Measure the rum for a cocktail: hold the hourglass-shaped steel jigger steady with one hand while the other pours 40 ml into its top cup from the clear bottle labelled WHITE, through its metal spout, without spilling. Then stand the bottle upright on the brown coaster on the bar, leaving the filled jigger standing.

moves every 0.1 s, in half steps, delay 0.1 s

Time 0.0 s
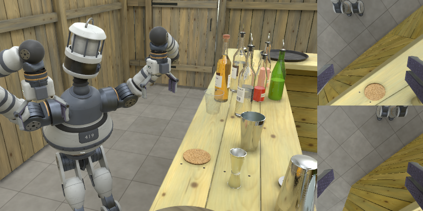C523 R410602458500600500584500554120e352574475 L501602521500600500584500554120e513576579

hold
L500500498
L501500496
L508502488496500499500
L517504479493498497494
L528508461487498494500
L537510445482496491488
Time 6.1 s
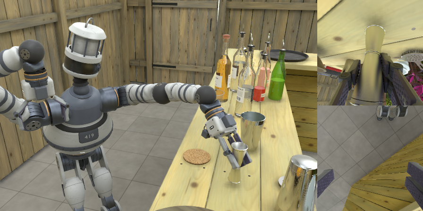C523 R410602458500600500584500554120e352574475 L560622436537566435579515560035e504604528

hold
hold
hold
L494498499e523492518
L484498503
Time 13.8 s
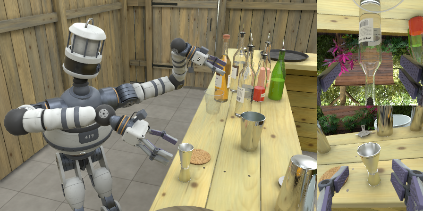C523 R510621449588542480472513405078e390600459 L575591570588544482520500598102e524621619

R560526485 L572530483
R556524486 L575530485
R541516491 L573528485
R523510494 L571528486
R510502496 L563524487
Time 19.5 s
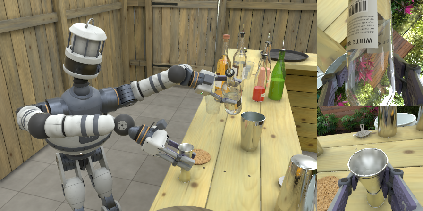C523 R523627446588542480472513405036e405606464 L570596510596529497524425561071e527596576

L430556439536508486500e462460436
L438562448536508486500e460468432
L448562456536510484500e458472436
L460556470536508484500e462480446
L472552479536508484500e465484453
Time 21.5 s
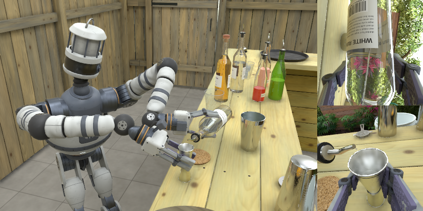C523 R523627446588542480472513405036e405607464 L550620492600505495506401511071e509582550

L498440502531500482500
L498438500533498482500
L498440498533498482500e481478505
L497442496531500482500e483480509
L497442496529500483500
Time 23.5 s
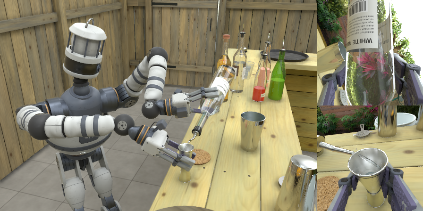C523 R523627446588542480472513405036e405607464 L550597491598483493482407467071e499572553

hold
hold
hold
hold
hold
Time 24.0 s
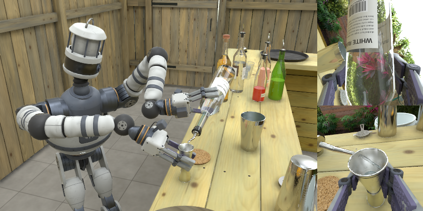C523 R523627446588542480472513405036e405607464 L550597491598483493482407467071e499572553

hold
hold
hold
hold
L500498502500500500500
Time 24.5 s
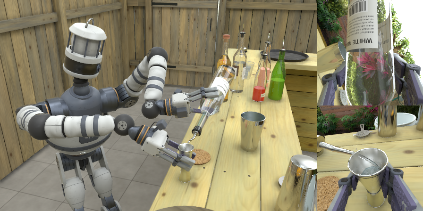C523 R523627446588542480472513405036e405607464 L550597491598483493482407467071e499572553

L500506502496500503500
L501518504491500506500
L501532506483500509500
L503542508478500512500
L503538506480500512500
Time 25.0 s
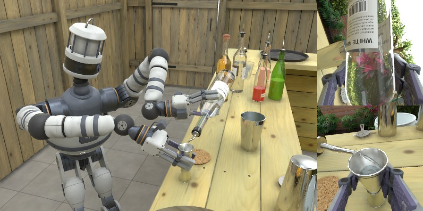C523 R523627446588542480472513405036e405607464 L550601492599487494486404474071e501573553

L501526504485500507500e518516499
L498510500e512510500
L500502500500500500500e504504499
hold
hold
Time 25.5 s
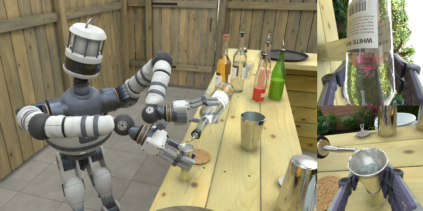C523 R523627446588542480472513405036e405607464 L551607492600493495492401487071e504577552

hold
hold
L498498500
L498500500500500500500
L498506502498500500500
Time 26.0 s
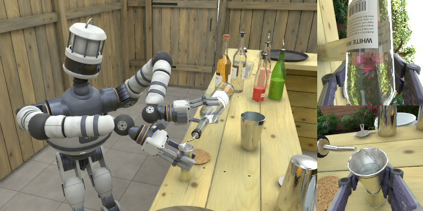C523 R523627446588542480472513405036e405607464 L551607492600493495493401487071e504577552

L500516502491500506500
L500528502485500509500
L500542500478500512500
L498550498474500513500
L498546498470500515500
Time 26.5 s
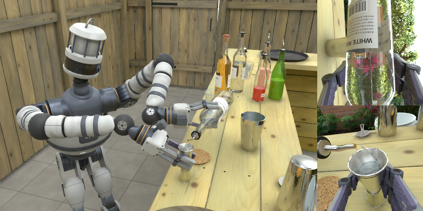C523 R523627446588542480472513405036e405607464 L551613492600499496499400499071e507579551

L498528498472500515500e524518508
L495504497472502515500e522510519
L495482497470502515500
L493460493470502515500
L490444492470502515500
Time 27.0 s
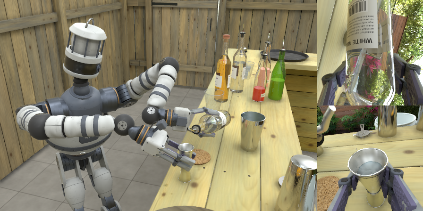C523 R524627446588542480472513405036e405607464 L550619492599514493515405528071e512583554

L485432486472506515500
L483428485472508515500
L483424483470506515500
L481428483470506515500
L480438481470508515500e501494520
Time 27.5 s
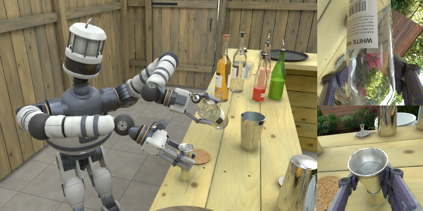C523 R523627446588542480472513405036e405607464 L547604488595527484532421552071e511578562

L480452481471508517500
L482468481471508517500
L480480481471506517500e514510508
L480490481471506517500e523522504
L480496481471506519500
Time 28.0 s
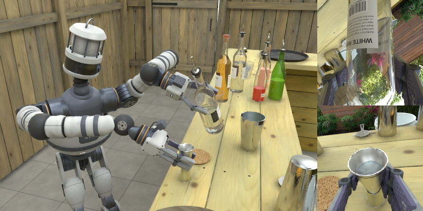C523 R523627446588542480472513405036e405607464 L542594483588537469547445569071e513578565

L480500481473506519500
L481496483473506521500
L481496483473506521500
L483496485471508521500
L486500488475508519500
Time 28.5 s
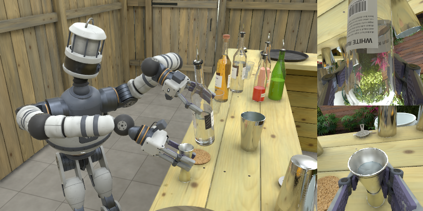C523 R523627446588542480472513405036e405607464 L538593479578543454559476577071e517582567

L490500492479506518500
L493506495486506513500
L493510497491506508500
L496514501496504503500
L498516500
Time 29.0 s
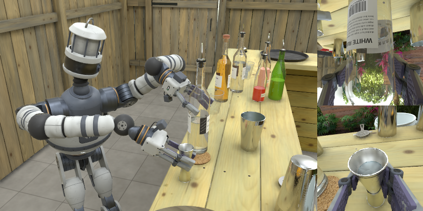C523 R523627446588542480472513405036e405607464 L536595476569544442566497575071e520585571

L498516500500502500500
L498516502498502502500
L498512502498500502500e509514503
L498508502e506510499
hold
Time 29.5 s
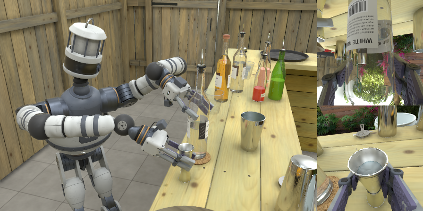C523 R524627446588542480472513405036e405607464 L536600476567544440567499575071e522588572

L498500500
hold
hold
hold
R500498500500500500540 L500504500498500500532
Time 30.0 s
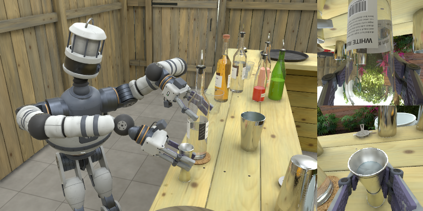C523 R523627446588542480472513405036e405607464 L536601476568544441566499575071e522588572

R500498500500500500540
R500498500500500500540
R500500500500500500540 L500504498500500502500
R500500500500500500537
hold
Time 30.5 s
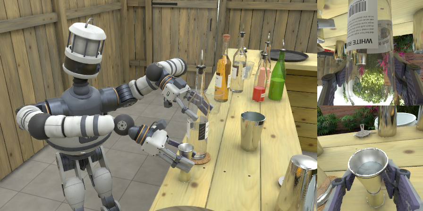C523 R523627446588542480472513405063e405607464 L536601476567544440566500575077e523589572

hold
hold
R496498501 L499498504
R490494502 L492496510
R473488507 L477492520
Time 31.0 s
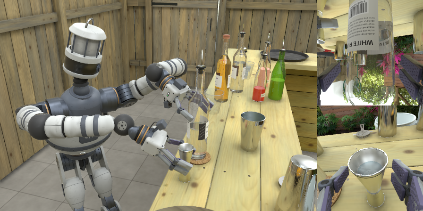C523 R523627446588542480472514405079e405607464 L536601476567544440566500575103e523589572

R451480513 L458486536
R432474516 L444480550e499494518
R424470517 L437476556e499494516
R424470517e426480481 L437478556e494490513
R426472517 L438478553e488480514
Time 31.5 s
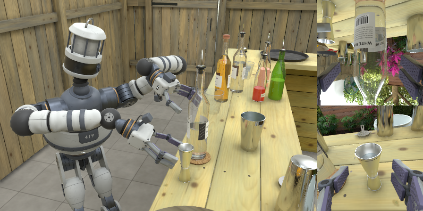C523 R511622448589542480472513405079e392601460 L525597486567543440567500575103e522587576

R438476515 L447482546
R459482511 L465486531
R481494505 L484496515
hold
hold
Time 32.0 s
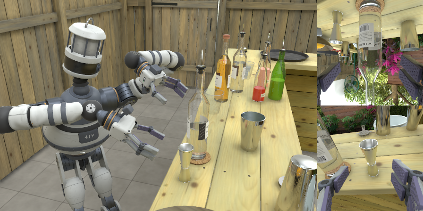C523 R498617451589542480472513405079e380598458 L514594495567544440566500575103e520583579

hold
L500500500
hold
hold
hold
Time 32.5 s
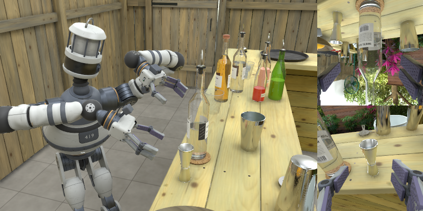C523 R498616451588542480472513405079e380598458 L514594495567544440566500575103e520583579

hold
hold
hold
hold
hold
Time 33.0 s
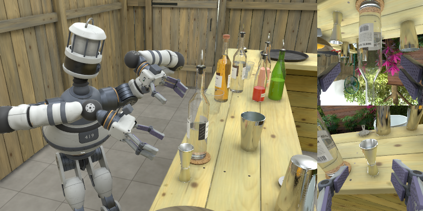C523 R498616451588542480472513405079e380598458 L514594495567544440566500575103e520583579

hold
hold
hold
hold
hold
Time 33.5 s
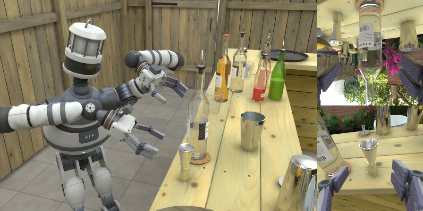C523 R498617451588542480472513405079e380598458 L514594495567544440566500575103e520583579

done
